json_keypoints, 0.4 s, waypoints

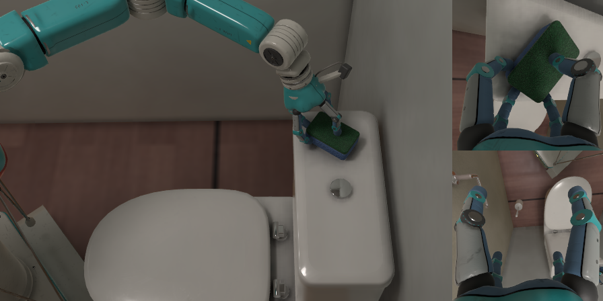R 418 19 259, 0 0 -100, 0 100 0, 126, tips 0 -73 123, 72 0 123, 0 72 123, -72 0 123. L 433 731 25, 39 11 -92, 88 25 40, 57, tips 0 45 123, 34 0 124, 0 -25 123, -35 0 124. Camera 924 192 1125, -44 28 -85, 62 78 -6
{"right": {"points": [418.4, 18.7, 378.6, 418.3, -54.4, 258.6, 418.2, 91.7, 258.6], "thumb": [0.0, -72.5, 123.2], "index": [72.4, 0.0, 123.3], "middle": [0.0, 72.4, 123.3], "ring": [-72.4, 0.0, 123.3]}, "left": {"points": [386.6, 718.3, 135.2, 467.0, 740.8, 40.7, 399.1, 721.3, 9.8], "thumb": [0.0, 45.4, 123.1], "index": [34.2, 0.0, 124.2], "middle": [0.0, -25.1, 122.8], "ring": [-35.3, 0.0, 124.2]}}

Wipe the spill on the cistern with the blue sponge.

{"right": {"points": [418.5, 18.8, 378.6, 418.5, -54.3, 258.6, 418.4, 91.8, 258.6]}, "left": {"points": [385.5, 720.7, 134.1, 465.4, 743.0, 39.4, 398.0, 723.7, 8.8], "thumb": [0.0, 44.6, 123.1], "index": [28.7, 0.0, 122.7], "middle": [0.0, -25.0, 122.8], "ring": [-28.7, 0.0, 122.7]}}
